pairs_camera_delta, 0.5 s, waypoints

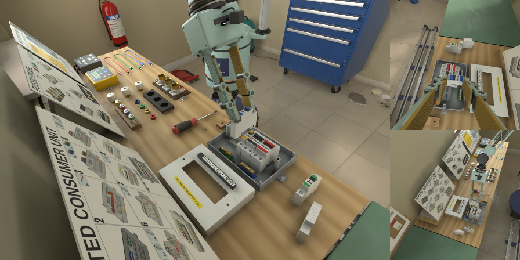R 120 -62 568, 37 89 28, -80 45 -40, 44. Base. Camera 534, -10 -73 -67

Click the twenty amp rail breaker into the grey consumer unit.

position x=+13 y=+30 z=+65 rotation rx=+1.4 ry=-0.2 rz=-0.4 grip=-14 | base forward=+0 left=+0 turn_left=+0.0
